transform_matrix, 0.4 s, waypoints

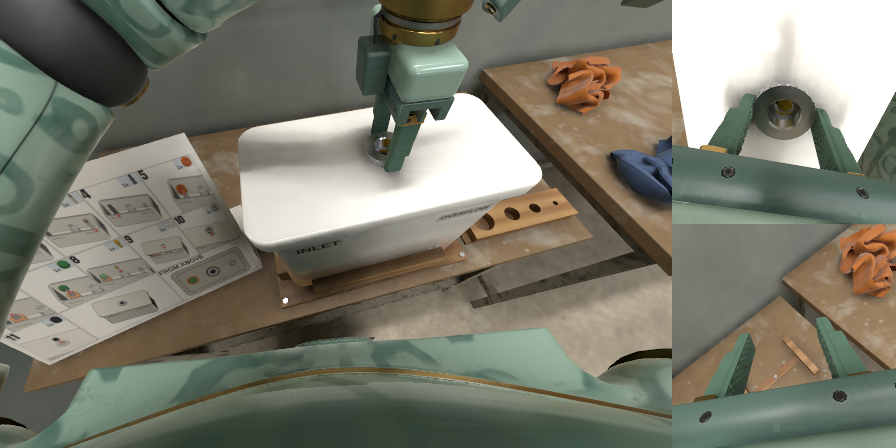R 618 -452 372, 76 -31 -57, -37 -93 1, 60. L 405 -90 296, 0 0 -100, -100 -10 0, 54. Base. Camera 183 -6 504, 47 -4 -88, -8 -100 0
right matrix: 0.530 -0.370 0.763 0.618 -0.204 -0.929 -0.309 -0.452 0.823 0.008 -0.567 0.372; gripper: 0.060
left matrix: 0.100 -0.995 -0.001 0.405 -0.995 -0.100 0.003 -0.090 -0.003 0.001 -1.000 0.296; gripper: 0.054
base: 0.000 0.000 0.000

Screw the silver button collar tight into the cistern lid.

right matrix: 0.529 -0.370 0.763 0.618 -0.203 -0.929 -0.309 -0.452 0.824 0.008 -0.567 0.372
left matrix: -0.502 -0.865 0.002 0.406 -0.865 0.502 0.003 -0.089 -0.004 -0.001 -1.000 0.295; gripper: 0.051
